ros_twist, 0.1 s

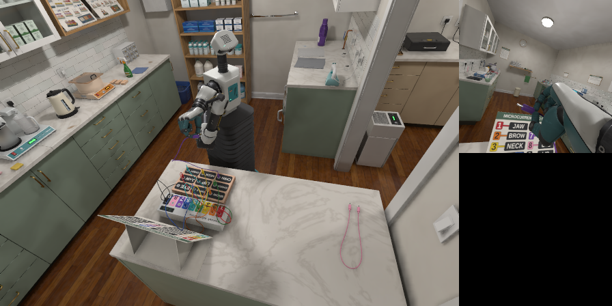R 436 -578 1365, 45 -51 -73, 2 -82 58, 0, tips 17 38 105, 20 53 108, 7 45 63, -10 42 56, -22 42 51. Base. Camera 1056 -900 1898, -57 46 -68, 69 71 -9

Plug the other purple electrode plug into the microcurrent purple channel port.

twist: {linear: {x: 0.000, y: 0.000, z: 0.000}, angular: {x: -0.04, y: 0.03, z: 0.00}}
gripper: {position: 0.001}
thumb: {thumb_x: 0.000, thumb_y: 0.000, thumb_z: 0.000}
index: {index_x: 0.000, index_y: 0.000, index_z: 0.000}
middle: {middle_x: 0.000, middle_y: 0.000, middle_z: 0.000}
ring: {ring_x: 0.000, ring_y: 0.000, ring_z: 0.000}
little: {little_x: 0.000, little_y: 0.000, little_z: 0.000}
cmd_vel: {linear: {x: 0.000, y: 0.000}, angular: {z: 0.00}}
